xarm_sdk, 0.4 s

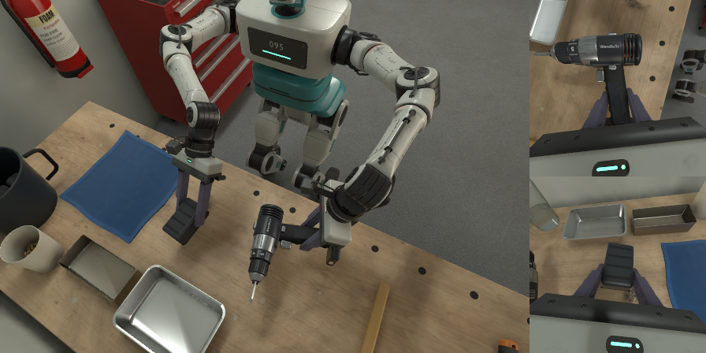R 704 43 93, 64 7 -77, -12 -97 -19, 64. L 617 330 91, 16 -32 -93, -91 -40 -2, 42. Camera 883 420 804, -44 -31 -84, -49 87 -7
right.set_servo_cartesian([703.7, 42.7, 92.5, -165.8, -37.9, -16.0])
right.set_gripper_position(423)
left.set_servo_cartesian([617.0, 329.6, 91.5, -179.1, -21.1, -66.5])
left.set_gripper_position(277)

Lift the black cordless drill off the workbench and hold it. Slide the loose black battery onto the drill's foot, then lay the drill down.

right.set_servo_cartesian([685.6, 54.4, 112.1, -153.5, -26.6, -30.7])
right.set_gripper_position(357)
left.set_servo_cartesian([609.9, 316.0, 129.1, -186.5, -34.0, -53.9])
left.set_gripper_position(212)
